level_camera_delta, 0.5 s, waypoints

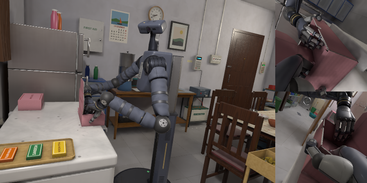R -281 434 1199, 21 94 -27, 29 -33 -90, 13, tips 73 79 78, 21 106 124, 6 108 126, -13 107 122, -31 103 102. L -238 398 991, -39 92 -3, 36 12 -92, 3, tips 13 -44 121, 20 -61 123, 4 -62 124, -13 -63 121, -28 -65 109. Base. Camera 1281, 2 19 98, 99 -10 0

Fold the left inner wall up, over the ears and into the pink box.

R501508501503500498487t497502500i500500500m501493501r501500499l500500500 L502504503487494532497t508482491i501512495m500514493r501505498l500502500 B500500500
